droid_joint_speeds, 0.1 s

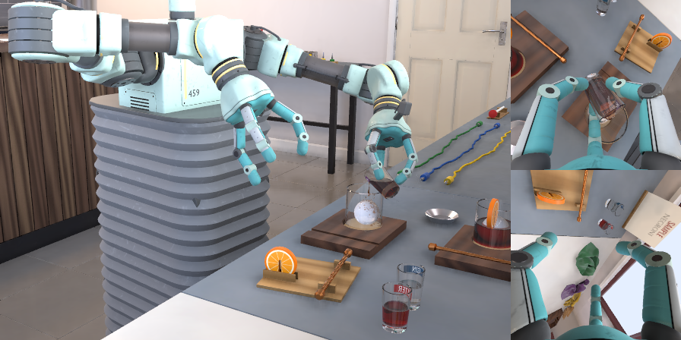R joints 115 59 -109 119 88 -78 88, 569 -293 990, 64 1 -77, 77 2 64, 101, tips 0 -68 147, 36 21 147, -58 33 147. L joints 71 32 -69 99 -129 72 -56, 596 24 891, 37 -56 -74, -26 -83 49, 36, tips 0 25 145, 18 -11 146, -27 -19 148. Torso joints 283. Base. Camera 1202 -1074 1249, -63 72 -27, 75 66 0

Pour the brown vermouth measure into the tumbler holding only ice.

[0.00, 0.00, 0.00, 0.00, 0.00, 0.00, 0.00, 0.28, 0.000, 0.000, 0.000, 0.000, 0.000, 0.000, 0.000, 0.000, 0.000, -0.08, 0.08, -0.03, 0.15, -0.04, -0.35, -0.46, 0.85, 0.000, 0.000, 0.000, 0.000, 0.000, 0.000, 0.000, 0.000, 0.000, 0.000, 0.000, 0.000, 0.00]
